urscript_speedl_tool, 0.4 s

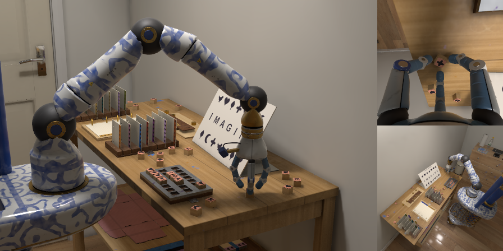R 173 645 1438, 0 100 0, 8 0 100, 38, tips 0 -26 147, 24 14 147, -23 14 147. Base. Camera 679, 0 31 95, 100 0 0

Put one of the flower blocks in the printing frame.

speedl(in_tool([0.000, -0.001, 0.020, 0.00, 0.00, 0.00]), a=5)
rq_move(227)
set_thumb([0.000, 0.013, -0.003])
set_index([-0.013, -0.006, -0.003])
set_middle([0.014, -0.009, -0.003])
set_base([0.000, 0.000, 0.000])
